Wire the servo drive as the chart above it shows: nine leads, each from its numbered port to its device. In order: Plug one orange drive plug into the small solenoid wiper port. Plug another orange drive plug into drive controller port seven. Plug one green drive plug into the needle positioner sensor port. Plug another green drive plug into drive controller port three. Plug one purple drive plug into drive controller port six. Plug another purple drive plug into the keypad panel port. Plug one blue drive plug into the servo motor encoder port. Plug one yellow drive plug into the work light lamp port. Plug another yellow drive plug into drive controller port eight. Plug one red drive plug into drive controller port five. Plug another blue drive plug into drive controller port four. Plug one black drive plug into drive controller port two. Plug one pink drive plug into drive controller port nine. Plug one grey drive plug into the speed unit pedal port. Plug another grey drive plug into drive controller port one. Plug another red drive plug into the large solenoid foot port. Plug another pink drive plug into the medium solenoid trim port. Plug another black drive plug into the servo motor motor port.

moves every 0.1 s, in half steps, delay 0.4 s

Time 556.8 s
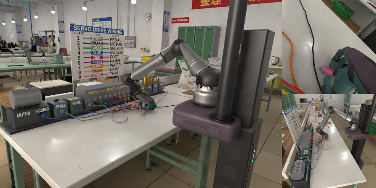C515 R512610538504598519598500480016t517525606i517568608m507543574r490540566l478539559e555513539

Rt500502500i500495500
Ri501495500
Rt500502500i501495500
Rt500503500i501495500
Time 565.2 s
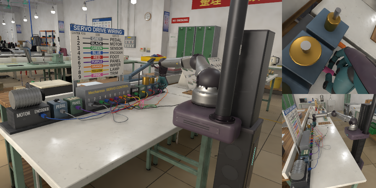C515 R536599635464591479553538576002t517534606i521557608m507545562r490543556l478542550e586532547

hold
Rt502511494i503487492m500500501l500500501
Rt503518490i504481487
Rt503520488i505479485
R494496498501500498500t503521488i505478485
R491494496497508497500l501500500
R486494497496516494500
R484494498496520494500
R481494499496518494500
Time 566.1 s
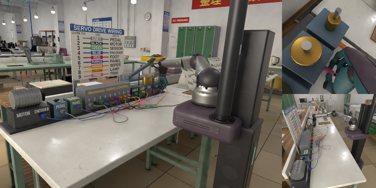C515 R536599635464591479553538576001t516535605i519557607m507545563r490543556l478542551e586532547

R479494498497516497500
R478496500497512497500
R478496502
R479496504
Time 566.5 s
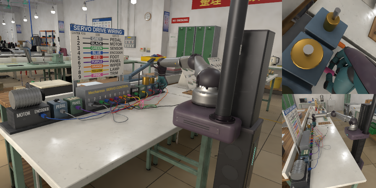C515 R535599635465592480559538571001t515535606i518557608m507545563r490543556l478542551e582532547

hold
hold
R484498498
Rt507520488i505478484
